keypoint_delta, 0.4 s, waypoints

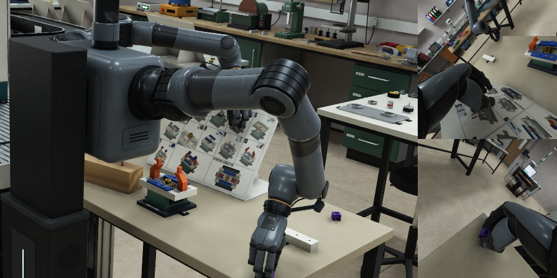R 195 716 1314, 0 100 0, -44 0 -90, 20, tips 17 26 123, 25 62 125, 6 62 125, -13 40 66. L 121 526 1897, 0 100 0, -44 0 90, 19, tips 17 -29 123, 25 -64 125, 6 -64 125, -13 -41 67. Base. Camera 734, 2 29 96, 100 -8 0

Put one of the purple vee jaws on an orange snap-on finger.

R501496500491499485506499515t501512498i500496498m500495498r500500495 L500500500497500504501500496t500500500i500499500m500500500r500500500 B500500500
